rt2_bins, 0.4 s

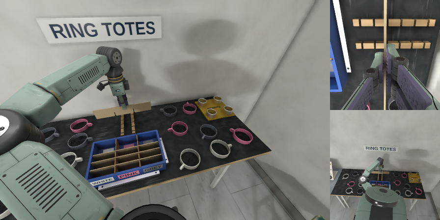R 774 74 153, 3 -1 -100, 100 3 3, 2. Base. Head -13 40. Camera 239 -19 548, 75 -17 -64, -22 -97 0

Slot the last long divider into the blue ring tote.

0 50 126 142 125 131 128 255 128 128 128 128 128
